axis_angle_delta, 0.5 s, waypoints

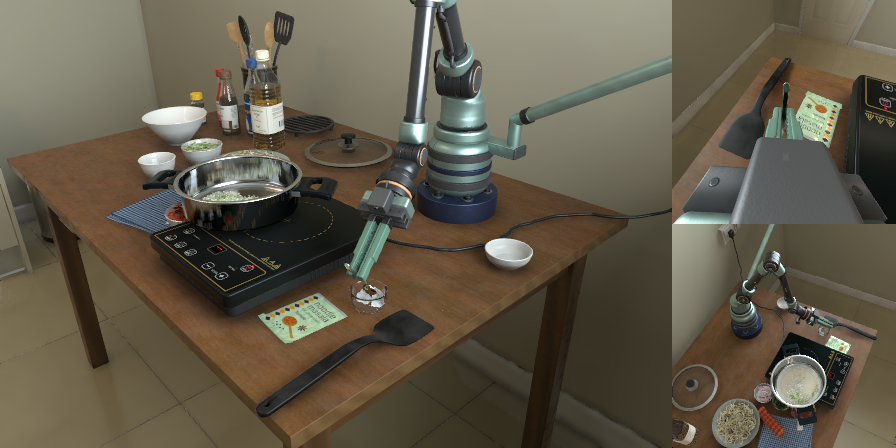R 436 153 83, 79 28 -55, 31 -95 -4, 7. Camera 948 721 556, -57 -69 -45, -76 65 -3

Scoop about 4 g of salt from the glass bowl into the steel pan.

position: 1.9 0.7 -1.8; rotation: -0.34 0.94 0.01 18.8; gripper: 0.0
